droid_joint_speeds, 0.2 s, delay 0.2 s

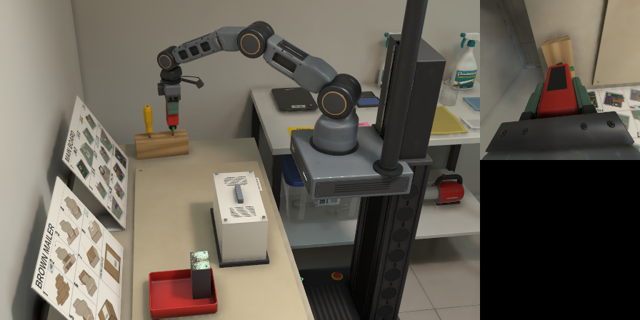R joints 33 58 59 0 63 -38, 567 -327 982, 1 0 -100, -9 100 0, 42. Torso joints 592. Base. Camera 595 1575 1920, -12 -84 -52, -99 13 2

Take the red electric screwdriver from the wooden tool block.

[0.00, -0.11, 0.03, 0.00, 0.08, 0.00, 0.66, 0.001, 0.000, 0.000, 0.00]
